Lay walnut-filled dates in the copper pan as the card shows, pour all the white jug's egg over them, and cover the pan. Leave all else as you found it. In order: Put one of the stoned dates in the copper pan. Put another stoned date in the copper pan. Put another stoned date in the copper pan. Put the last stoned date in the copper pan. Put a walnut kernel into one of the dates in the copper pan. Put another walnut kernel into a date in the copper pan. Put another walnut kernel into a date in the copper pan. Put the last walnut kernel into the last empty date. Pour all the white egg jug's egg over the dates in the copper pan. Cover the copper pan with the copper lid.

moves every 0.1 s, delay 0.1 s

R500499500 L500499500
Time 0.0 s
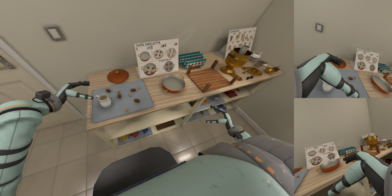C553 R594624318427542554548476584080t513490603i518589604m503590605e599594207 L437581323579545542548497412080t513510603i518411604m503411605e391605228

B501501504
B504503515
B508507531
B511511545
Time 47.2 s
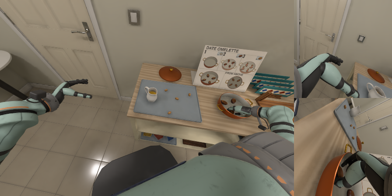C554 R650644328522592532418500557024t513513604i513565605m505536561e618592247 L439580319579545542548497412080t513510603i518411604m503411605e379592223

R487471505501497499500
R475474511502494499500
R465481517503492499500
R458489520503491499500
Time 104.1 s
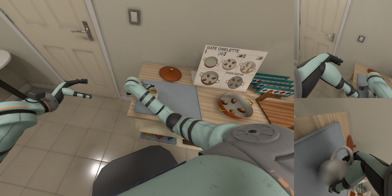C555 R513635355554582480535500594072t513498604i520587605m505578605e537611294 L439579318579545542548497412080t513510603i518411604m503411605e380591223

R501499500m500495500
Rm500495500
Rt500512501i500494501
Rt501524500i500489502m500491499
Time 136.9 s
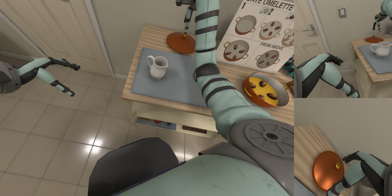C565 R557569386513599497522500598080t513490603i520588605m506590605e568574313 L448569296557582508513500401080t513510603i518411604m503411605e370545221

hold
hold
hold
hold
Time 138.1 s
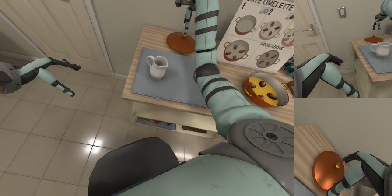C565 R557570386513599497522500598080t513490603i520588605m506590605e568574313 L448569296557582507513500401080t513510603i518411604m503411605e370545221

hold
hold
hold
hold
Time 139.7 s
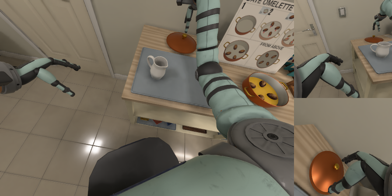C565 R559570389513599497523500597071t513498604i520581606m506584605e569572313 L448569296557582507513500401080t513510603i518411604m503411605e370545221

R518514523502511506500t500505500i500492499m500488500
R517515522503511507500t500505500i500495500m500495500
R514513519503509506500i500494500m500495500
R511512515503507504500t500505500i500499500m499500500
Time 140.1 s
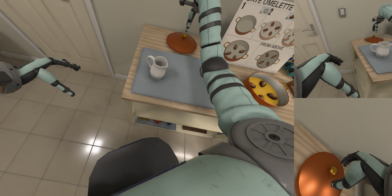C565 R566577399503600498537501593052t513508604i520572605m506572605e572568314 L448569296557582507513500401080t513510603i518411604m503411605e370545221

R508511510502504502500t500511499i500497500m500496499
R505509505t500501500i500499500m500499500
R502505501t500506500i500495500m500495500
Rt500495500i500499500m500499500
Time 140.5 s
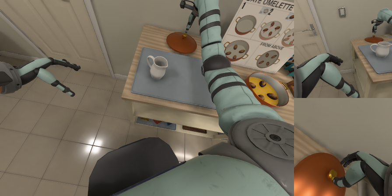C565 R569582404500600500542500591043t513514604i520569605m505570605e573566315 L448569296557582507513500401080t513510603i518411604m503411605e370545221

Rm500499500
R500498499
hold
hold
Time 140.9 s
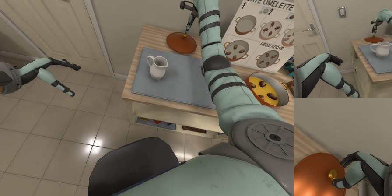C565 R569582404500600500541500591045t513510604i520568605m505568605e573567315 L448569296557582507513500401080t513510603i518411604m503411605e370545221

R500509498
R500519498
R500522499
R500519499
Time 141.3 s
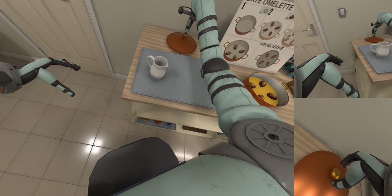C565 R569588404500600500542500591046t513510604i520568605m505568605e573569314 L448569296557582507513500401080t513510603i518411604m503411605e370545221

R500515498
R500510498
R500505498
hold
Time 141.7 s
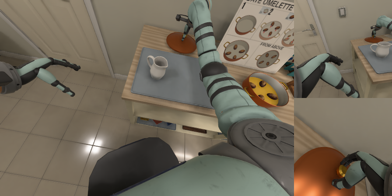C565 R569594404500600500542500591046t513510604i520568605m505568605e574572312 L448569296557582507513500401080t513510603i518411604m503411605e370545221

hold
hold
hold
hold
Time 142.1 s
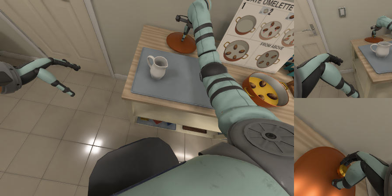C565 R569595404500600500542500591046t513510604i520568605m505568605e574572312 L448569296557582507513500401080t513510603i518411604m503411605e370545221

R500497499
hold
hold
hold
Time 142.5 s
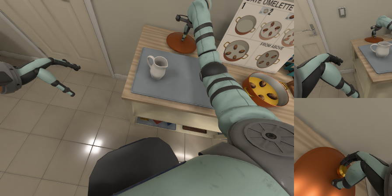C565 R569594404500600500542500591046t513510604i520568605m505568605e574572312 L448569296557582507513500401080t513510603i518411604m503411605e370545221

Rt500506500i500495500m500495500
hold
hold
Rt500504500i500495500m500496500
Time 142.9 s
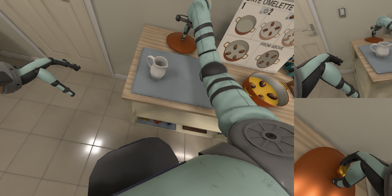C565 R569594404500600500542500591037t513514604i520564605m505564605e574572312 L448569296557582507513500401080t513510603i518411604m503411605e370545221

Rt500503500i500495500m500496500
Rt500503500m500496500
Rt500504500i500495500m500496500
Ri500495500m500496500
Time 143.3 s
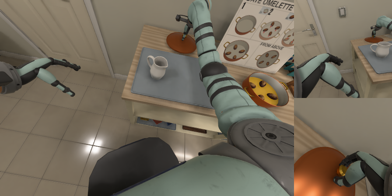C565 R569594404500600500542500591029t513518604i520559605m505560605e574572312 L448569296557582507513500401080t513510603i518411604m503411605e370545221

Rt500504500m500496500
Rt500503500i500495500m500496500
Rt500504500i500495500m500496500
Ri500495500m500496500
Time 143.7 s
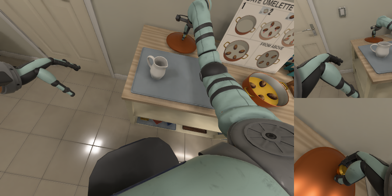C565 R569594404500600500542500591021t513521604i520554605m505555605e574572312 L448569296557582507513500401080t513510603i518411604m503411605e370545221

Rt499499500i500501500m500496500
Rm500495500
Rt500501500i500498499m500501500
Rt501509498i500493498m500497498
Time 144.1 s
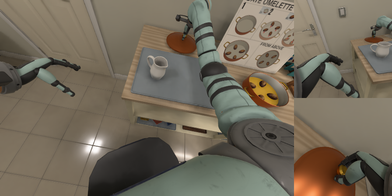C565 R569595404500600500542500591020t513521604i520554606m505552605e574572312 L448569296557582507513500401080t513510603i518411604m503411605e370545221

Rt501516496i499490498m500495497
Rt501512497i499493498m500495498
R500493498t501512497i499493498
R500485498t501513496m499495498
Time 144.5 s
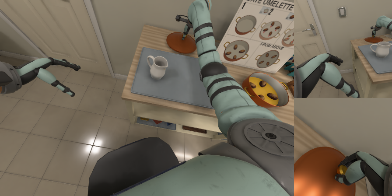C565 R569595404500600500542500591015t513524604i520551605m506551604e574572312 L448569296557582507513500401080t513510603i518411604m503411605e370545221

R500477498t501514496i499492498
R500470497m499494498
R500463497t502516495i498490497m500493497
R500457497t502518495
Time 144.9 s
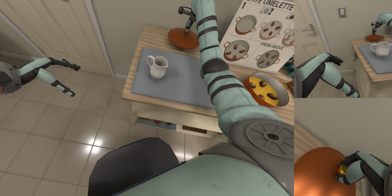C565 R569585403500600500541500591014t512524604i521551605m505550605e573569313 L448569296557582507513500401080t513510603i518411604m503411605e370545221

R503455491t503519494i497489496m500493497
R508454481e503488503
R513462469t503518494e508501498
R518476458e510518492 L500498498
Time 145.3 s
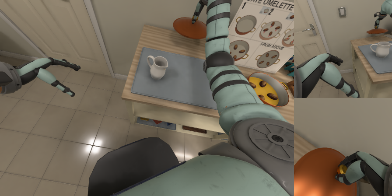C565 R572565396500600500541500591013t512525604i520551605m505550605e574564315 L448569296557582507513500401080t513510603i518411604m503411605e370545221

R521490451
R522499448
R523502448
R524501449e461527494
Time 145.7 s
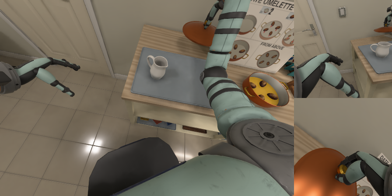C565 R581564375500600501541499591013t513525604i520551605m505550605e574579309 L448569296557582507513500401080t513510603i518411604m503411605e370545221

R523501449e436516500
R522504448e436503501
R523505447e453495501
R526504449e471490503
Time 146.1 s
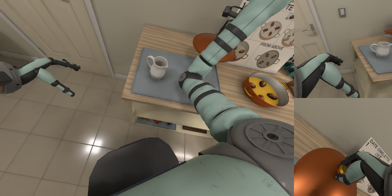C565 R592566353500600502541499591013t513525604i520551605m505550605e550582310 L448570296557582507513500401080t513510603i518411604m503411605e370545221

R531504454e487487506
R537504459e502486509
R544503466e516485510
R549502473e527484510
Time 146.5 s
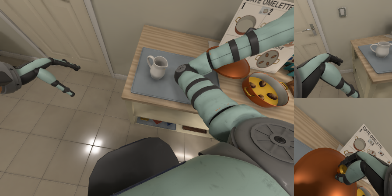C565 R605568337500600501541499591013t513525604i520551605m505550605e547577312 L448569296557582507513500401080t513510603i518411604m503411605e370545221

R552502478e534485507
R553503480e537487505
R553502482e539487502
R552501482e540487499
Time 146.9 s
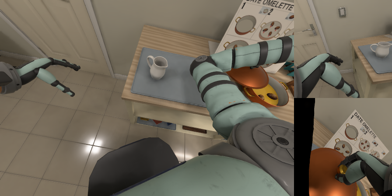C565 R627571328499600500541500591013t513525604i520551605m505550605e561569316 L448569296557582507513500401080t513510603i518411604m503411605e370545221

R550501483e540489495
R547501484
R543500485
R539500486
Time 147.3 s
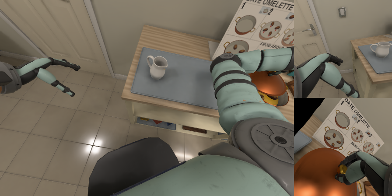C565 R648573321499600500541500591013t513525604i520551605m505550605e579563314 L448569296557582507513500401080t513510603i518411604m503411605e370545221

R534501488
R530501490
R525501491
R520503492
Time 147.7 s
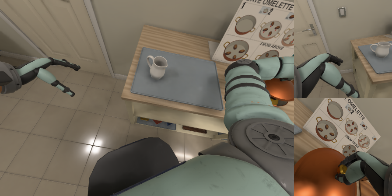C565 R662575317499600500541500591013t513525604i520551605m505550605e592563308 L448569296557582507513500401080t513510603i518411604m503411605e370545221

R514504494
R508504496
R503503497
hold
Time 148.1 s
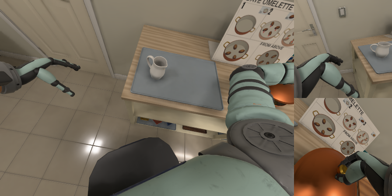C565 R668578315500600500541500591013t513525604i520551605m505550605e598565304 L448569296557582507513500401080t513510603i518411604m503411605e369545221

hold
hold
hold
R497497505
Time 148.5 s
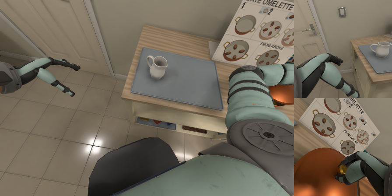C565 R668578315500600500541500591013t513525604i520551605m505550605e598566304 L448569296557582507513500401080t513510603i518411604m503411605e370545221

R494497512
R490497518
R487497522
R486496526
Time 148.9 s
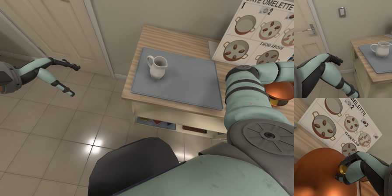C565 R664578323500600500541500591013t513525604i520551605m505550605e594567306 L448569296557582507513500401080t513510603i518411604m503411605e370545221

R485496528
R486497526
R488497523
R489497518t502518494i498488495m500495497
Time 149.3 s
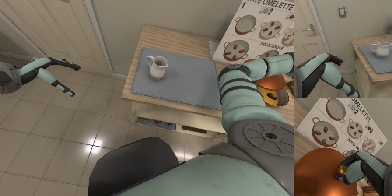C565 R659578333500600500541500591013t513525604i520551605m505550605e590568307 L448569296557582507513500401080t513510603i518411604m503411605e370545221

R491497514
R493496511e497505499
R495497508e498505499
R497497503
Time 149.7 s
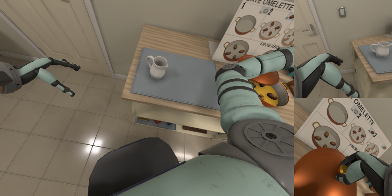C565 R656578340500600500542500591013t512525604i520551605m505550604e587570308 L448569296557582507513500401080t513510603i518411604m503411605e370545221

hold
R499496499
hold
R500497497
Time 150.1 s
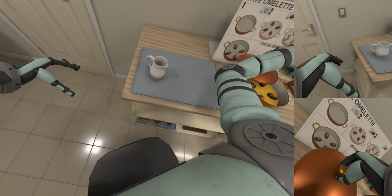C565 R656578341500600500541500591013t512525604i520551605m505550604e587570308 L448569296557582507513500401080t513510603i518411604m503411605e370545221

R503497492
R505496487
R508496480
R510496475
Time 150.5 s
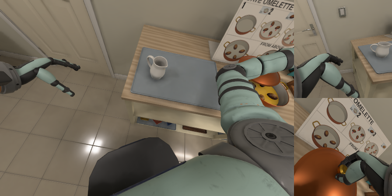C565 R657578337500600500541500591013t512525604i520551605m505550604e588570308 L448569296557582507513500401080t513510603i518411604m503411605e370545221

R512497471
R513497470
R513496471
R511496474
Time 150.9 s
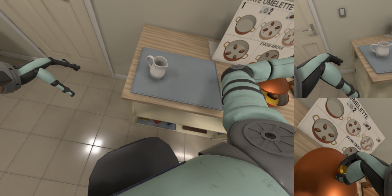C565 R663578325500600500541500591013t512525604i520551605m505550604e592568306 L448569296557582507513500401080t513510603i518411604m503411605e370545221

R509496478
R507497482
R505497486
R504496490
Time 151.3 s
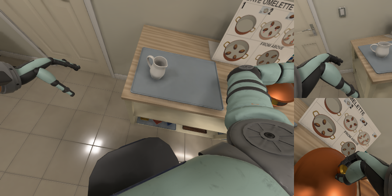C565 R667578316500600500541500591013t512525604i520551605m505550604e597566304 L448569296557582507513500401080t513510603i518411604m503411605e370545221

R502496494
hold
hold
hold
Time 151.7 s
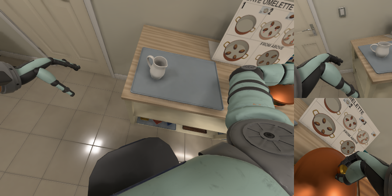C565 R668578315500600500541500591013t512525604i520551605m505550604e598565304 L448569296557582507513500401080t513510603i518411604m503411605e370545221

hold
R496497504
R493497511
R490497518i498487495m500495498
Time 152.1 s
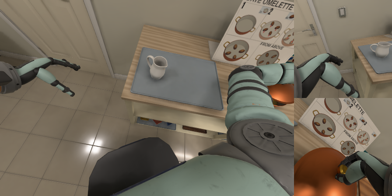C565 R667578317500600500541500591013t512525604i520551605m505550604e597566304 L448569296557582507513500401080t513510603i518411604m503411605e369545221

R488497523
R486497526
R486497527
R487496525
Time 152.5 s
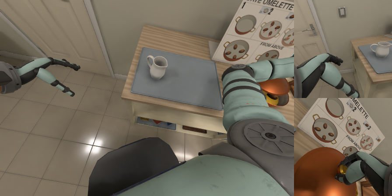C565 R662578327500600500541500591013t512525604i520551605m505550604e592567306 L448569296557582507513500401080t513510603i518411604m503411605e370545221

R488496523e491507502
R489497519
R491497515
R493496511
